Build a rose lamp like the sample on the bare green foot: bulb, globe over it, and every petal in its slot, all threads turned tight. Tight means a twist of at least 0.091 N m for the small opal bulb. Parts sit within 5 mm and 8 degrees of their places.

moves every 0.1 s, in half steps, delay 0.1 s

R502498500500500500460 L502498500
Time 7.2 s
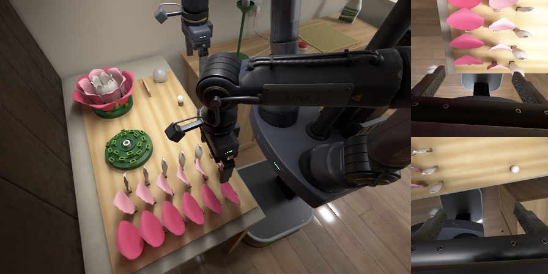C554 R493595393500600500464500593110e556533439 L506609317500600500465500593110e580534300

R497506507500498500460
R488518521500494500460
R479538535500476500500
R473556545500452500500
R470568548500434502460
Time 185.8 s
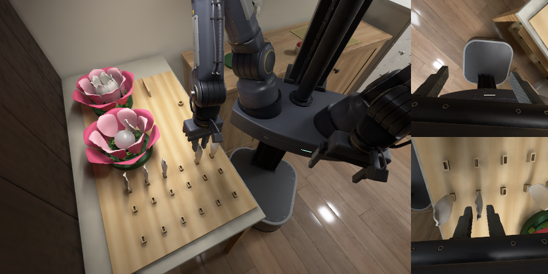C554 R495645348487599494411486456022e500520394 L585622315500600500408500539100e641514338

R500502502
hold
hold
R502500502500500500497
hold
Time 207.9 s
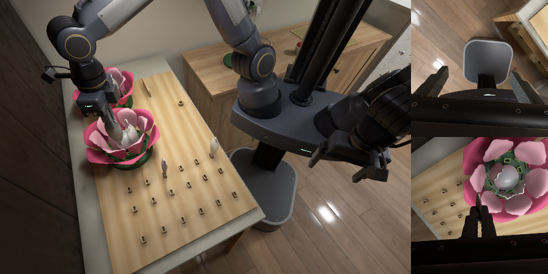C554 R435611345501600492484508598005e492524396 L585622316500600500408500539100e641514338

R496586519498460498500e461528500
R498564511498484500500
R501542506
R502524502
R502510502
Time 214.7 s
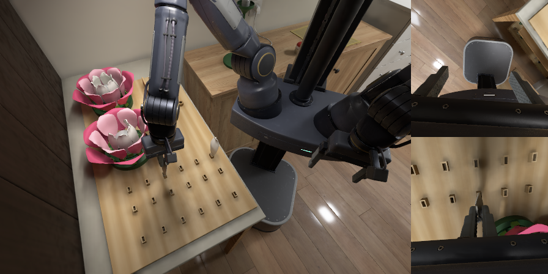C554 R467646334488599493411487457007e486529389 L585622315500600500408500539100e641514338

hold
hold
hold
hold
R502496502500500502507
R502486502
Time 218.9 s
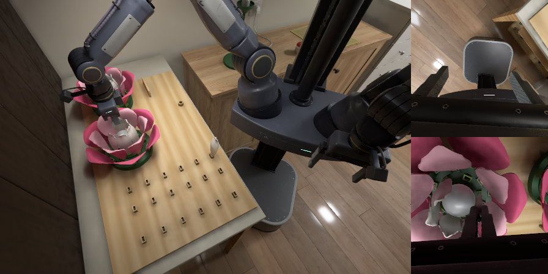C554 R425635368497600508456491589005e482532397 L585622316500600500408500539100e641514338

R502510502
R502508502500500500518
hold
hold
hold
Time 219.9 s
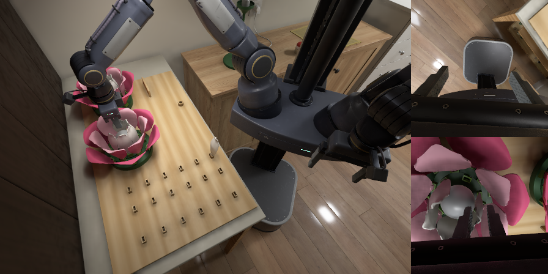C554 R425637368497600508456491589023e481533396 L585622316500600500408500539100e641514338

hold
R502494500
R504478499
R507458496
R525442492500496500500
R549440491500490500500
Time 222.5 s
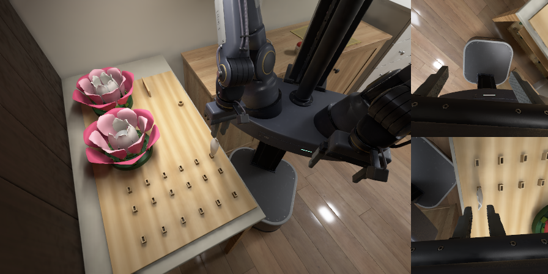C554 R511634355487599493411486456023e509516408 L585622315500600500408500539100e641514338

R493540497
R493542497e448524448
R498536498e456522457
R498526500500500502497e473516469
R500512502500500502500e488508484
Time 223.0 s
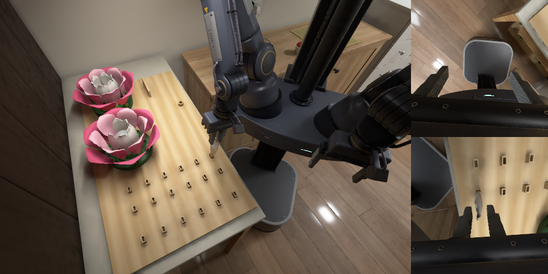C554 R509644354488599494411486456023e498520397 L585622315500600500408500539100e641514338

hold
hold
hold
R500498502500500500497
hold
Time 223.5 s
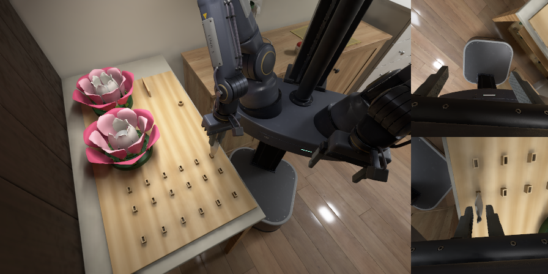C554 R509646354487599494411486456020e496521394 L585622315500600500408500539100e641514338

R502500502500500500497
hold
R502498502500500500497
R500498502
R500498502500500500497
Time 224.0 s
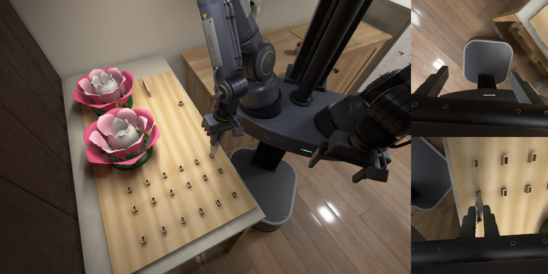C554 R509646354487599494411486456011e496521394 L585622315500600500408500539100e641514338

hold
R502500500498500500497
hold
R500498500
hold
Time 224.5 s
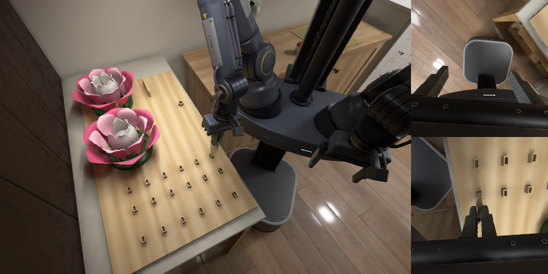C554 R509646354487599494411486456006e496522394 L585622315500600500408500539100e641514338

hold
R500496502500500500507
R500486502
R500476502
R500468502
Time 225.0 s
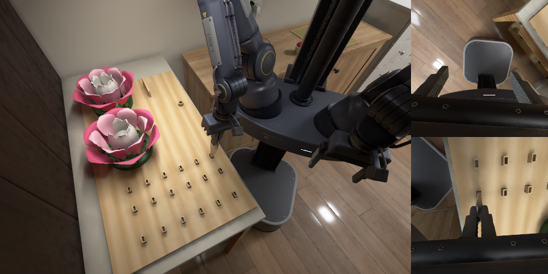C554 R509645354488599494411486456005e497521396 L585622315500600500408500539100e641514338

R498460502
R478448503500502500500
R454438504500504500500
R424436507500508500500
R401436507500512500500
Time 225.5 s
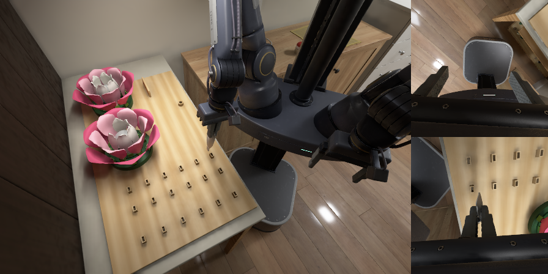C554 R504633355487599494411486458005e510516410 L585622315500600500408500539100e641514338

R389442508502516498500
R383444509502518498500
R383448509500518500500
R381448510500518500500
R383450509502518500500
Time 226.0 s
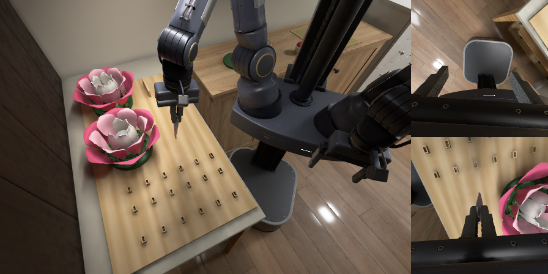C554 R475617356489599496405488471005e516514414 L585622315500600500408500539100e641514338

R383448509502520500500
R385450509500520500500
R385452509500520500500
R381462508500520500500
R379478508500520500500
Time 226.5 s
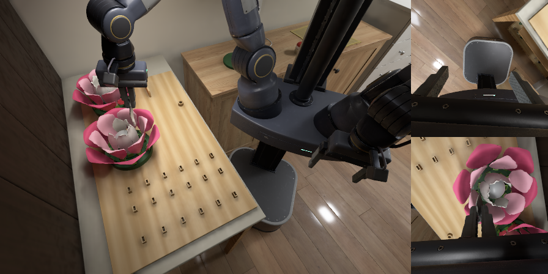C554 R443604358490599498401490488005e505517407 L585622315500600500408500539100e641514338

R395520509500518500500
R422562507500516502500
R456596504500514502500
R488608503500510502500
R502592502e468526493
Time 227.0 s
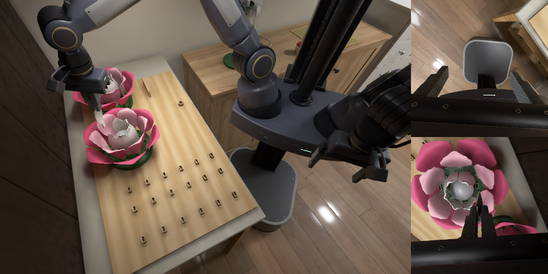C554 R419614360491600501401491504005e487528399 L585622315500600500408500539100e641514338

R504568501
R504542501
R504526499
R502510500
hold
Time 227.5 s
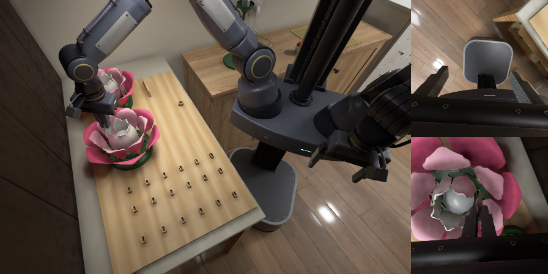C554 R419631360490600501401490506005e481532397 L585622316500600500408500539100e641514338

hold
hold
R504500501500500498500
R504504501
R504508501
R504508501
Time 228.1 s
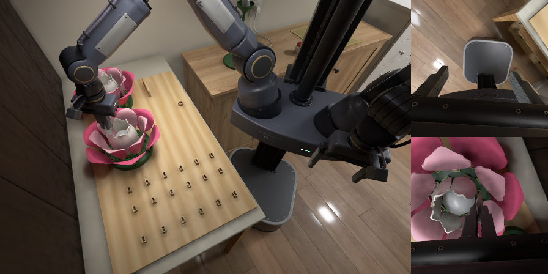C554 R419632360491600501401491506005e481533397 L585622316500600500408500539100e641514338

R502508502
R502506502
R502504502
hold
hold
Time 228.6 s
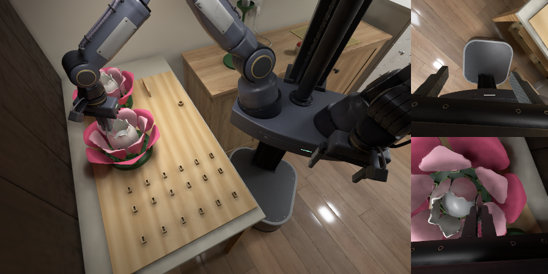C554 R419635360491600501401491506005e480534396 L585622316500600500408500539100e641514338

hold
R502502502
R502508502
R502510502
R502508500500500500518
hold
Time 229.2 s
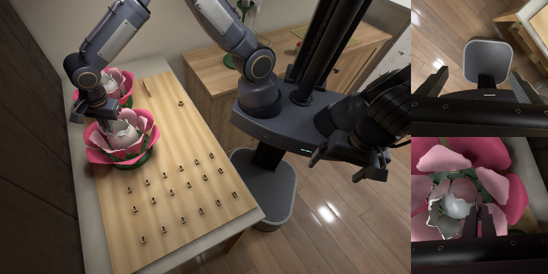C554 R419636360491600501401491506005e479535396 L585622316500600500408500539100e641514338

hold
hold
hold
hold
hold
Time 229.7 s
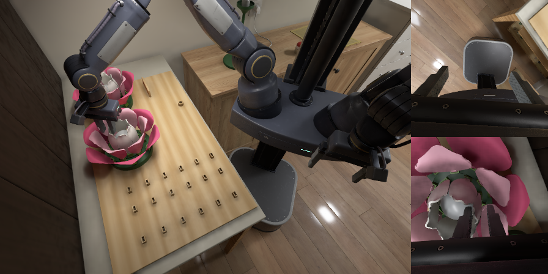C554 R419637360491600501401491506023e479535396 L585622315500600500408500539100e641514338

hold
hold
hold
R502494502
R504480501
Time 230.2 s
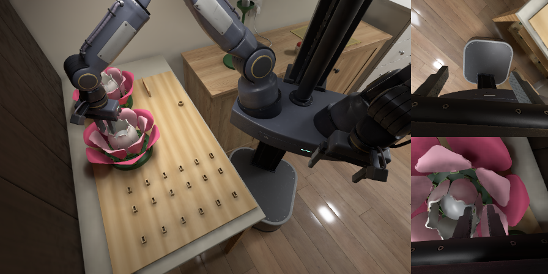C554 R419637360491600501401491506023e479535396 L585622316500600500408500539100e641514338

R507460503
R513434505
R523414513500500498540
R542408532501500494540
R556414549500500490540
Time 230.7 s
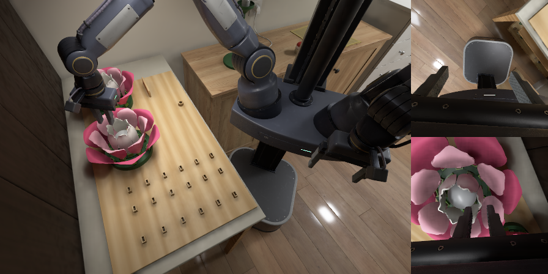C554 R422624361491600500401491506023e485529399 L585622315500600500408500539100e641514338

R561418554500500490540
R556430551500500490540
R541458536498500492540
R526484523499500496534
R513496512
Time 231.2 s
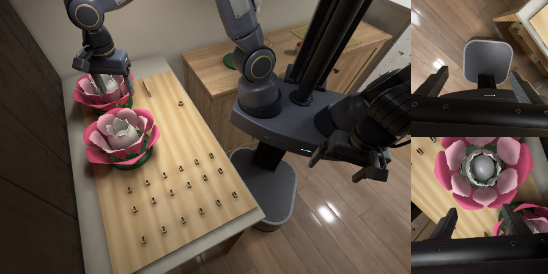C554 R435606373499600500400499506080e500519407 L585622316500600500408500539100e641514338

R505498505
hold
hold
hold
hold
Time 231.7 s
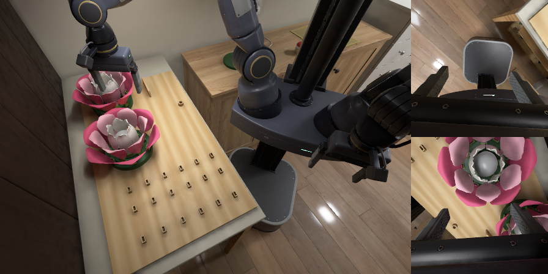C554 R436605374500600500400500506100e502519408 L585622315500600500408500539100e641514338

hold
hold
hold
hold
hold
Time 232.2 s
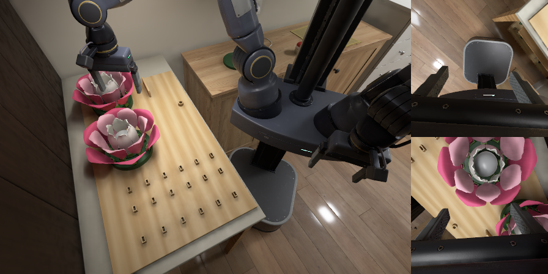C554 R436605374500600500400500506100e502519408 L585622315500600500408500539100e641514338

done
